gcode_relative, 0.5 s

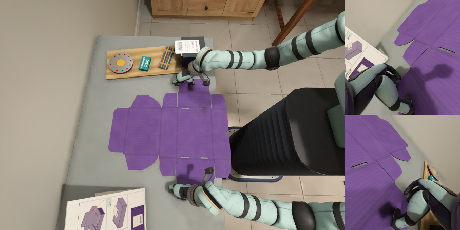R 545 -238 801, -11 0 -99, 99 -1 -11, 25, tips 13 13 91, 13 66 92, 5 37 62. L 550 219 801, -11 1 -99, -99 0 11, 25, tips 13 -13 90, 13 -66 91, 5 -37 62. Base. Camera 592 174 1533, 1 -33 -94, -100 -2 0

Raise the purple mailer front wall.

T1 G91 G1 X-54.1 Y3.2 Z0.0 A0.0 B0.2 C-0.6 S25.6
T2 G91 G1 X-50.6 Y2.5 Z0.3 A-0.2 B0.0 C-0.7 S25.6
